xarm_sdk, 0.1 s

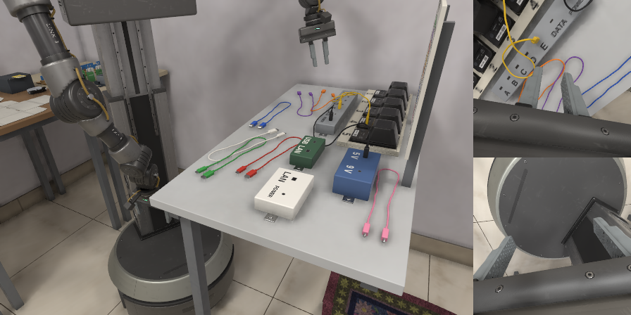R 130 -71 506, -20 6 -98, -76 -64 11, 110. L 286 545 992, 23 8 -97, -52 -83 -19, 28. Base. Camera 1084 -253 1239, -76 43 -48, 51 86 -4
right.set_servo_cartesian([130.2, -70.7, 506.0, 173.5, 10.0, -51.0])
right.set_gripper_position(850)
left.set_servo_cartesian([286.1, 545.3, 992.1, -168.8, -8.9, -34.0])
left.set_gripper_position(215)
base.move(0.0, 0.0, 0.0)

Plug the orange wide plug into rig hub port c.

right.set_servo_cartesian([130.1, -70.7, 505.8, 173.5, 10.1, -51.0])
left.set_servo_cartesian([242.8, 590.1, 975.9, -168.0, 0.3, -37.6])
